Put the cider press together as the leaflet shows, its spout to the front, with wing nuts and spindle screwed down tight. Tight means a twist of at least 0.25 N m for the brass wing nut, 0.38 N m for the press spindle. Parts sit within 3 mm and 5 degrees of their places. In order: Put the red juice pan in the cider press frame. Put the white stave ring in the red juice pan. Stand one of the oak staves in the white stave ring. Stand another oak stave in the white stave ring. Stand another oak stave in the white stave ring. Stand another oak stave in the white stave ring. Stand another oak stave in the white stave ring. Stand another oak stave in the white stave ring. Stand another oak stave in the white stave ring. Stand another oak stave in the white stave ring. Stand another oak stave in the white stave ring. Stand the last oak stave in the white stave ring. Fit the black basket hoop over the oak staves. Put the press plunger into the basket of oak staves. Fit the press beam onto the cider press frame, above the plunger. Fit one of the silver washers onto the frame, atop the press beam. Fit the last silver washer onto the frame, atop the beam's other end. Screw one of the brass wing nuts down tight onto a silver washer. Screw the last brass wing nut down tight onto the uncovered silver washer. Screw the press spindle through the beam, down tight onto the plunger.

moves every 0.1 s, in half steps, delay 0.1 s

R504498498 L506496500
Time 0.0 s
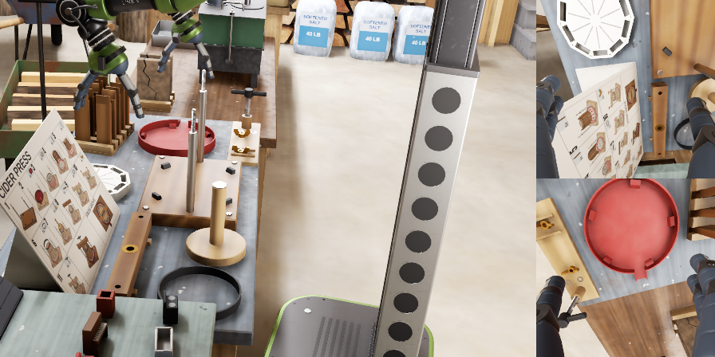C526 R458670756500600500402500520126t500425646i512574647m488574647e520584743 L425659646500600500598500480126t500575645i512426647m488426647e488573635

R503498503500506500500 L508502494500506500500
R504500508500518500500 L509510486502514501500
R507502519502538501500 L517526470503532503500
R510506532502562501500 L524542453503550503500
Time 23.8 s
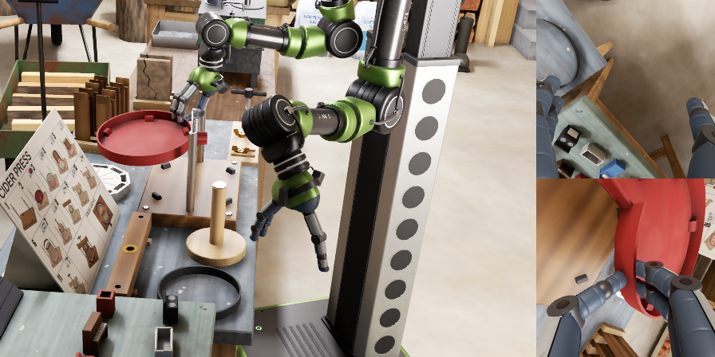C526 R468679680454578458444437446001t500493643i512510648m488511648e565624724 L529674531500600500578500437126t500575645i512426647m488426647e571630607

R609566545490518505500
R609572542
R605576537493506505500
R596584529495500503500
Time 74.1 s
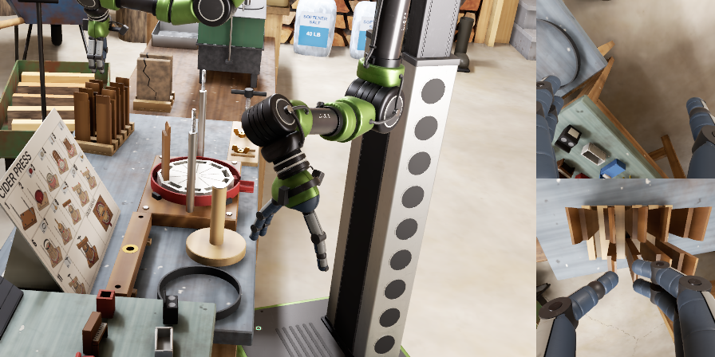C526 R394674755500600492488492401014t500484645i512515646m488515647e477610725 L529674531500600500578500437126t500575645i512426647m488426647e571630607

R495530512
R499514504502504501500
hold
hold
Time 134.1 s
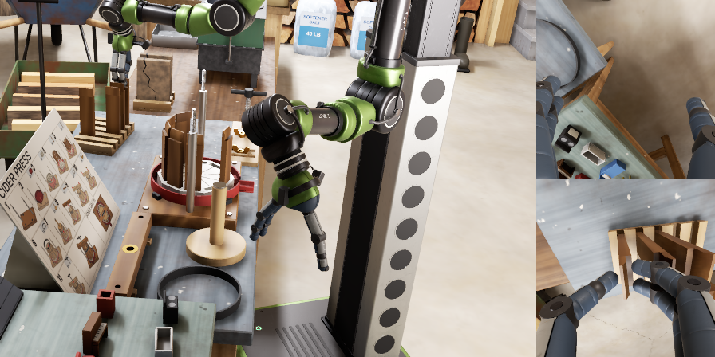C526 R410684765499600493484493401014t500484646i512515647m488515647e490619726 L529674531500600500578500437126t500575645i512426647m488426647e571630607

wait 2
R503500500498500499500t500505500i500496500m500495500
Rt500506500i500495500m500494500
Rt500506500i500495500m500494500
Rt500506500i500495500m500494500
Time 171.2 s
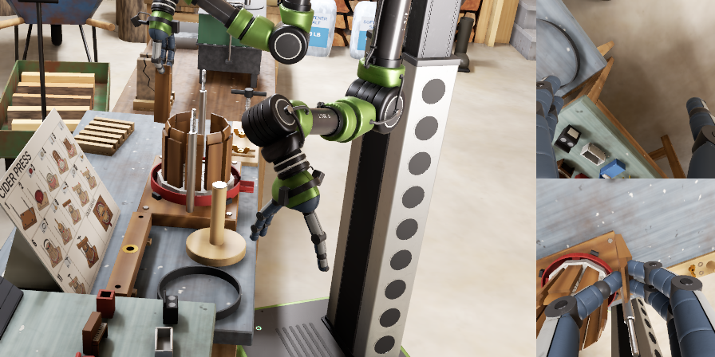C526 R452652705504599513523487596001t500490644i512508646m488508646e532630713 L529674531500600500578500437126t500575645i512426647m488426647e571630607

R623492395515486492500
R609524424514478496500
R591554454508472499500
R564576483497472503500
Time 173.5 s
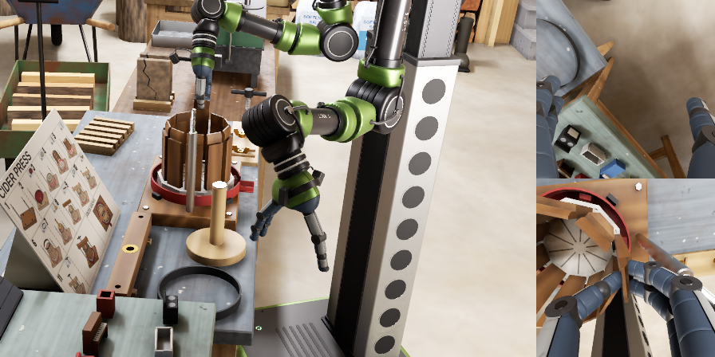C526 R475669690500599511500489599001t500490644i512508646m488508646e558627717 L529674531500600500578500437126t500575645i512426647m488426647e571630607

R504506493500498500500
R504506495
R503506497
R503506500
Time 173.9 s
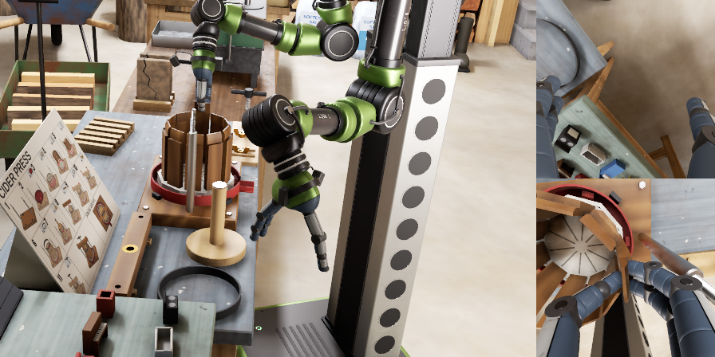C526 R475670689500599511499489599001t500490644i512508646m488508646e558627718 L529674531500600500578500437126t500575645i512426647m488426647e571630607

R503508500t500521489i500482491m500480490
R502510501
R502512501
R500514500
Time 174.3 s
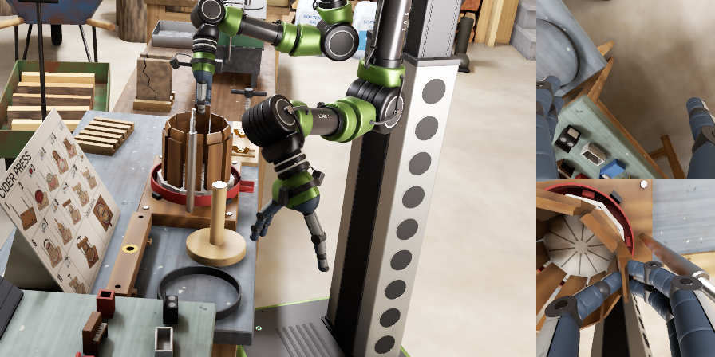C526 R475672689500599511499489599001t500490644i512508646m488508646e559627718 L529674531500600500578500437126t500575645i512426647m488426647e571630607

R501514498
R501514498503500500500
R501514498
R500512497
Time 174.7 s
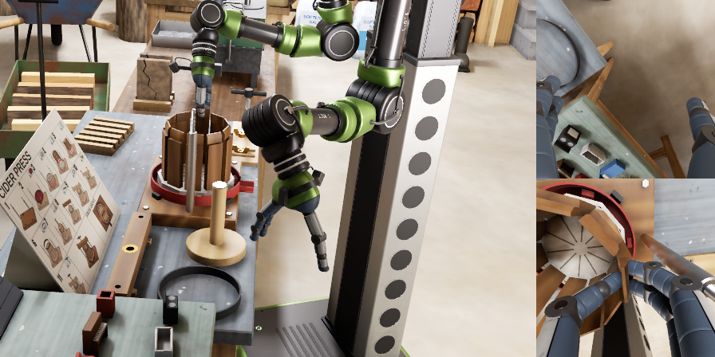C526 R475674689501599511499489599001t500490644i512508646m488508646e558627718 L529674531500600500578500437126t500575645i512426647m488426647e571630607

R500510497501500498500
R500508497
hold
hold
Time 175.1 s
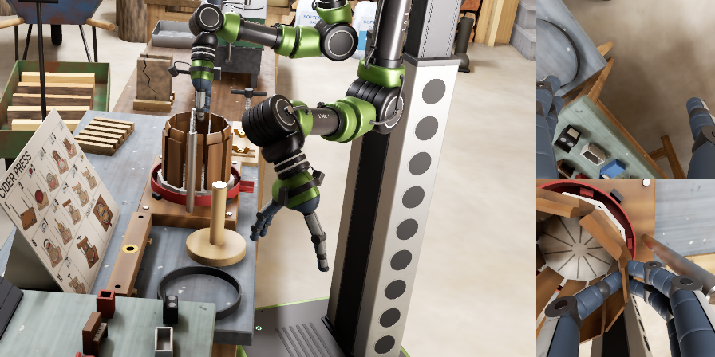C526 R475676688501599512499488599001t500490644i512508646m488508646e558627718 L529674531500600500578500437126t500575645i512426647m488426647e571630607

R502498501
R503498503
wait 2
R502500501
hold
Rt500514493i500488494m500487494 L500500503500502500500t500494500i500506500m500506500
R502498501t500503499i500497499m500497499 L495506512500512500500t500488500i500512500m500512500
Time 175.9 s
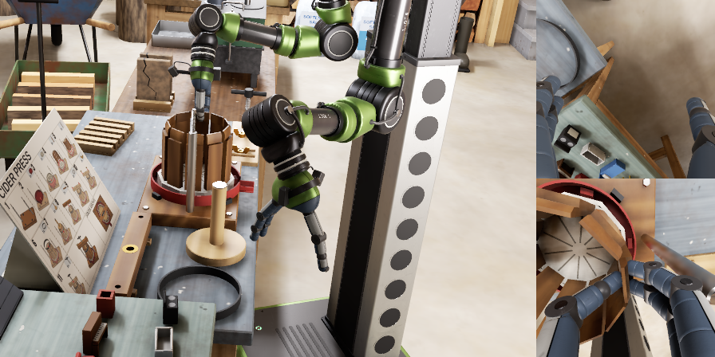C526 R475676688501599512499488599001t500490644i512508646m488508646e558627718 L529674531500600500578500437126t500574646i512428647m488428647e571630607

R502494501t500499500i500501500m500501500 L487514525500526500500t500488500i500512500m500512500
R503482503t500498500i500502500m500502500 L474526546500546500500t500489500i500511500m500511500
R500470503t500497500i500503500m500503500 L461538564500566500500t500489500i500511500m500511500
R494458500 L452550582500582500500t500489500i500511500m500511500
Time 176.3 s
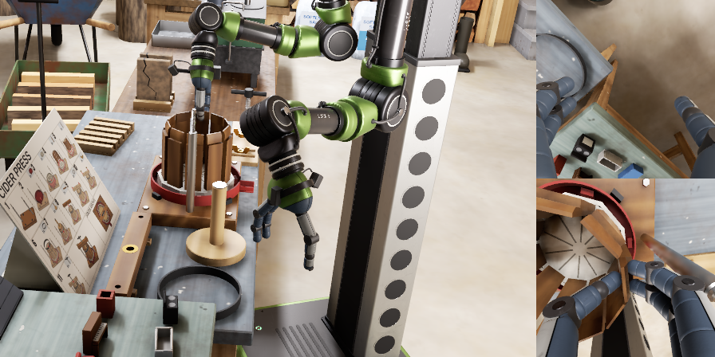C526 R475674688501599512499488599006t500487645i512511646m488510647e558627718 L525678537501600501562500421099t500559646i512443647m488443647e575630611

R482452500501500498500i500503500m500503500 L447556591500592500500t500489500i500511500m500511500
R458452504502504494500m500503500 L443558596502598501500t500489500i500511500m500511500
R438458521502506491500t500499501i500502501m500503500 L443560596500602503500t500489500i500511500m500511500
R429472553499512492500 L443562596500602503500t500489500i500511500m500511500
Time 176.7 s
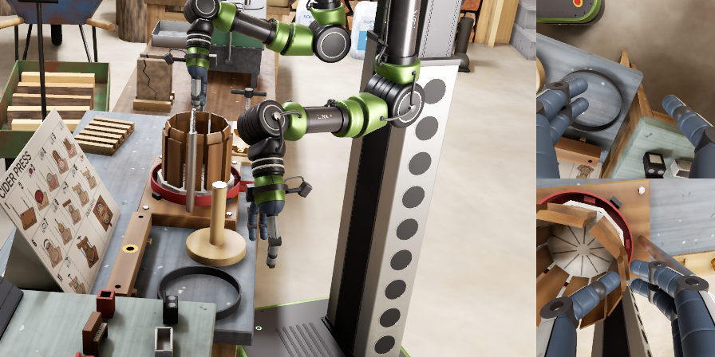C526 R469666689504599513500487599011t500485645i512513646m488514647e549629716 L516687551502600500513500401071t500545646i512456647m488456647e584629617

R438488589496516492500i500501501 L444566597500602503500t500489500i500512500m500512500
R461506624491520495500t500499500i500501500 L446568595502602504500t500488500i500512500m500512500
R484520646487524500500 L451574592502598504500t500488500i500512500m500512500
R505532656488530505500 L457582582502588504500t500487500i500513500m500513500
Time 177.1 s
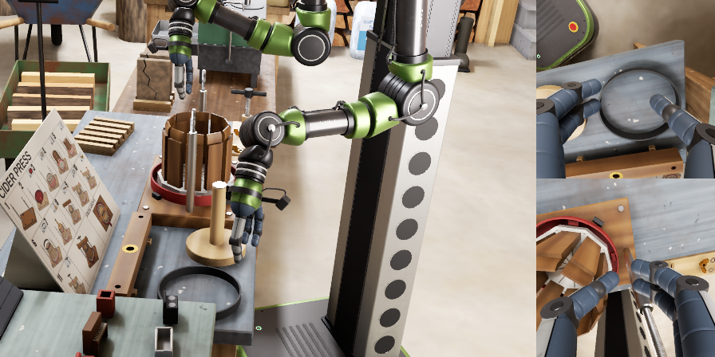C526 R461666703508599509508490599013t500484645i512514647m488515647e542630713 L508697565502600500463500407047t500533646i512468647m488468647e590628618

R518540652489534509500 L466586565502570504500i500509500m500509500
R524544638492536512500 L477578543502546504500t500490497i500508498m500508498
R525540616495532512500 L486562522t500495500i500505500m500505500
R523532587499526510500 L495538509502510501500t500492497i500507498m500507498
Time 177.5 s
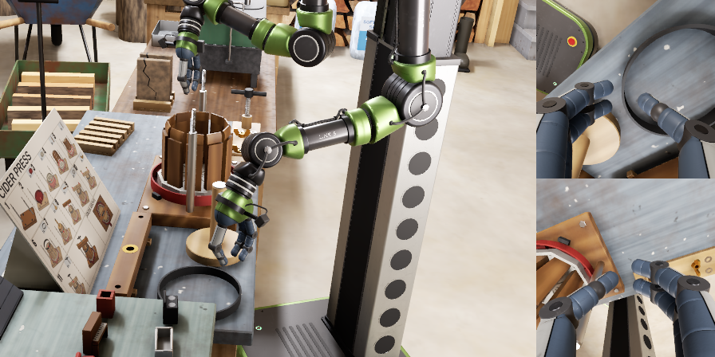C526 R464673729504600500529499596014t500484645i512515647m488515647e543630708 L502711575500600500431500428022t500519645i512480646m488480646e591628616

R518522560501518508500 L500518503t500501501i500500501m500500501
Lt500501500i500500501m500500501
R507506514 Lt500503502i500499501m500499501
Lt500501501
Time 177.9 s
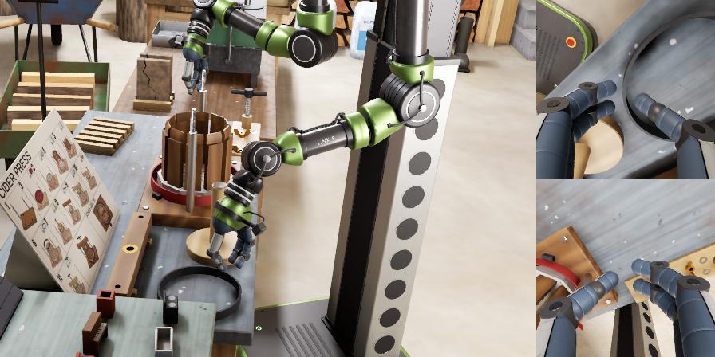C526 R465676737500600499537501593014t500484645i512515647m488515647e544630706 L502714576500600500429500429020t500519645i512482647m488482647e590629616

hold
hold
L506502500
L510506498
L510514498
